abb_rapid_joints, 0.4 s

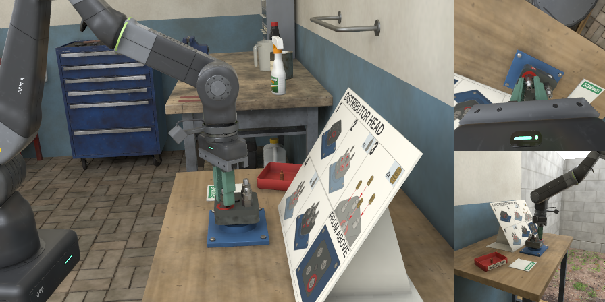R joints -10 33 85 0 62 150, 551 16 82, 0 0 -100, -64 77 0, 19. Torso joints 399. Base. Camera 713 -873 475, -16 94 -31, 99 15 -5
MoveAbsJ [-9.5,32.6,85.2,-0.1,61.9,149.9], vmax, fine, tool0;
g_MoveTo 19.2;
Set_torso [398.7];
Set_base [0.0,0.0,0.0];

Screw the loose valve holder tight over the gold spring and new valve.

MoveAbsJ [-9.6,32.3,85.5,-0.1,61.7,151.2], vmax, fine, tool0;
g_MoveTo 34.2;
Set_base [0.1,0.0,0.0];
